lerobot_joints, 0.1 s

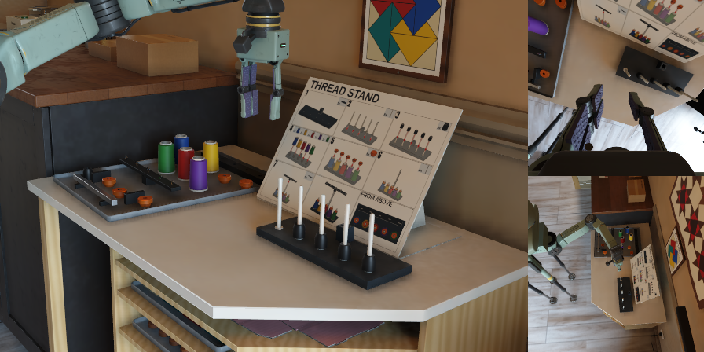R joints -22 104 77 93 76 102 92, 694 -229 255, 1 0 -100, 26 -97 1, 42. Torso joints 605. Base. Camera -231 -1182 538, 67 68 -30, 72 -69 2
{"j1.pos": -22.0, "j2.pos": 104.0, "j3.pos": 77.0, "j4.pos": 92.6, "j5.pos": 75.6, "j6.pos": 101.6, "j7.pos": 91.5, "grip.pos": 35, "t1.pos": 604.6, "forward.pos": 0.0, "left.pos": 0.0, "turn_left.pos": 0.0}

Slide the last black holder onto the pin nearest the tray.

{"j1.pos": -29.8, "j2.pos": 102.8, "j3.pos": 76.3, "j4.pos": 98.6, "j5.pos": 75.0, "j6.pos": 101.4, "j7.pos": 89.8, "grip.pos": 35, "t1.pos": 604.6, "forward.pos": 0.0, "left.pos": 0.0, "turn_left.pos": 0.0}
